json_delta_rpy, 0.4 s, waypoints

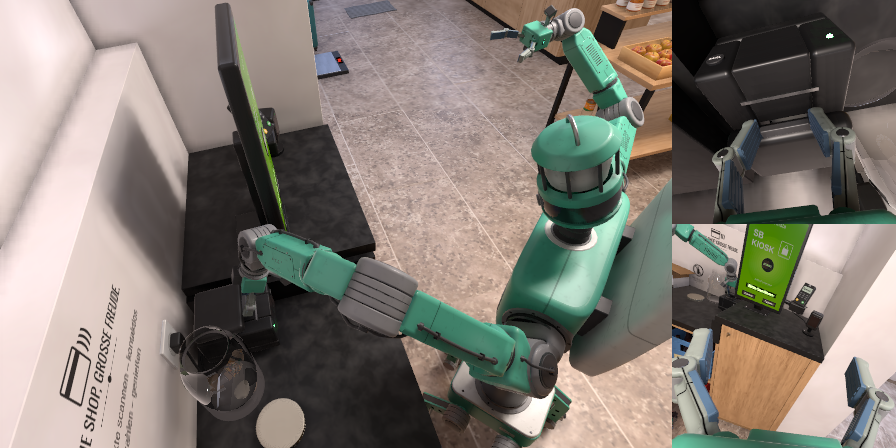R 401 -501 433, 54 84 -7, 84 -53 13, 116. L 625 468 137, 24 29 -93, -77 64 0, 50. Base. Camera 74 706 965, 46 -51 -73, -80 -59 -9

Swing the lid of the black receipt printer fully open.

{"right": {"position": {"x": -0.2, "y": -0.4, "z": 0.0}}, "left": {"position": {"x": 10.6, "y": 12.4, "z": 45.1}, "rotation": {"roll": 1.8, "pitch": -1.4, "yaw": -0.1}, "grip": 0.38}}
